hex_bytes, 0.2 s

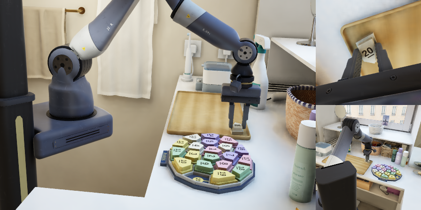R 258 382 1080, 1 100 0, -99 1 12, 28. Base. Camera 414, 1 29 96, 100 -4 0

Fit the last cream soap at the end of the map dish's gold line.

80180075A800800800C9F800800800
